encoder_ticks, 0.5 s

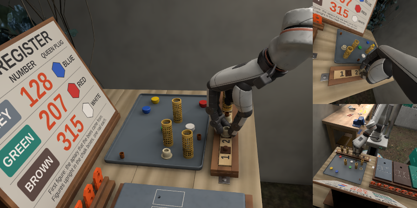R joints 9 -10 136 -46 23 48, 524 -107 51, 4 -2 -100, 86 -50 5, 7, tips 22 53 176, 34 81 178, 8 80 178, -14 61 79, -32 59 72. Torso joints 432. Camera 479 542 498, 28 -82 -50, -96 -27 -9
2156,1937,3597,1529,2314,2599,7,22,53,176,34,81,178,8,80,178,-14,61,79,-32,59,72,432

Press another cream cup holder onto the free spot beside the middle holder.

2154,1954,3608,1484,2294,2658,0,24,82,165,31,65,172,8,67,171,-14,62,79,-30,59,73,431
